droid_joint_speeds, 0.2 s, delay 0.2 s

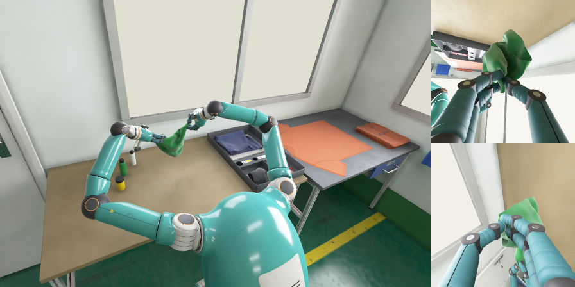R joints 154 54 -75 92 85 -82 -105, 597 1 1133, 70 21 -68, -71 8 -70, 0, tips 0 -1 144, 12 3 146, -12 3 148. L joints 110 84 -38 93 -55 69 67, 575 163 1106, 33 -79 -52, 92 39 0, 0, tips 0 5 146, 12 -8 146, -12 -7 147. Torso joints 301. Base. Camera -370 435 1727, 70 -45 -55, -49 -87 8

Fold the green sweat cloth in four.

[0.11, -0.25, 0.07, -0.25, -0.38, -0.38, -0.19, 1.00, 0.000, 0.000, 0.000, 0.000, 0.000, 0.000, 0.000, 0.000, 0.000, -0.15, 0.06, 0.02, 0.10, 0.06, -0.06, -0.11, 1.00, 0.000, 0.000, 0.000, 0.000, 0.000, 0.000, 0.000, 0.000, 0.000, -0.006, 0.000, 0.000, 0.00]
